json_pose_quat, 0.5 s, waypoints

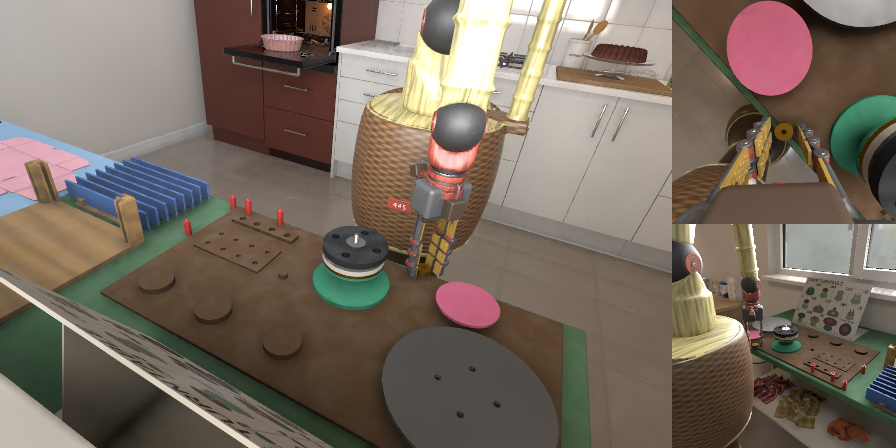R 371 108 31, 0 0 -100, 76 -64 0, 42. Camera 998 178 483, -78 -33 -53, -43 90 7
{"arm": {"position": [0.371, 0.108, 0.031], "rotation": [0.001, -0.907, -0.422, 0.001], "gripper": 0.042}}

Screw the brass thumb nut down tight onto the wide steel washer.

{"arm": {"gripper": 0.014}}
